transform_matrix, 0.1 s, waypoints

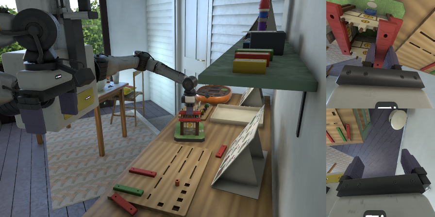R 312 -413 501, 0 0 -100, 0 -100 0, 94. L 426 572 165, 0 0 -100, 17 -98 0, 27. Base. Camera 664 -821 690, -26 91 -34, 96 27 -2
right matrix: 1.000 -0.001 0.000 0.312 -0.001 -1.000 0.000 -0.413 0.000 0.000 -1.000 0.501; gripper: 0.094
left matrix: 0.985 0.174 0.001 0.426 0.174 -0.985 -0.001 0.572 0.000 0.001 -1.000 0.165; gripper: 0.027
base: 0.000 0.000 0.000

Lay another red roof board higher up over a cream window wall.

right matrix: 1.000 -0.001 0.000 0.312 -0.001 -1.000 0.000 -0.413 0.000 0.000 -1.000 0.500
left matrix: 0.985 0.174 0.000 0.427 0.174 -0.985 -0.001 0.573 0.000 0.001 -1.000 0.162; gripper: 0.001
base: 0.000 0.000 0.001
